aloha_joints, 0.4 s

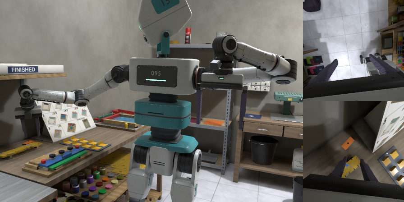R joints -6 58 30 76 -141 110 104, 244 -698 854, -24 -13 -96, -68 73 7, 54. L joints 112 70 -91 114 -75 105 -134, 380 331 1079, 0 0 -100, 0 -100 0, 128. Torso joints 385. Base. Camera 1231 440 1275, -91 -39 -15, -39 92 3
[1.957, 1.220, -1.589, 1.993, -1.303, 1.828, -2.335, 1.00, -0.098, 1.016, 0.532, 1.322, -2.462, 1.918, 1.817, 0.42, 0.385, 0.000, 0.000, 0.000]

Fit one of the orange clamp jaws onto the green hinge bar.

[1.957, 1.220, -1.589, 1.993, -1.303, 1.828, -2.335, 1.00, -0.069, 1.202, 0.291, 1.044, -2.303, 1.724, 1.981, 0.42, 0.385, 0.000, 0.000, 0.000]
